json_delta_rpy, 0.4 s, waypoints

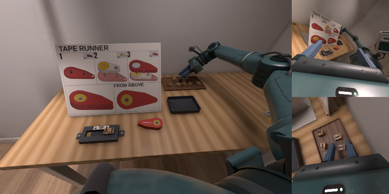R 596 -433 47, 30 58 -76, 88 -47 0, 33. L 289 355 328, 40 -91 -11, -80 -41 44, 110. Base. Head -19 42. Camera 108 -28 394, 70 -25 -67, -33 -94 0

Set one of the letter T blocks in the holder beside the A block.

{"right": {"position": {"x": -0.5, "y": 0.3, "z": -14.4}, "rotation": {"roll": 0.2, "pitch": 0.1, "yaw": 0.3}}, "base": {"forward": -0.4, "left": -0.3, "turn_left": 0.0}, "head": {"pan": 0.2, "tilt": -0.1}}
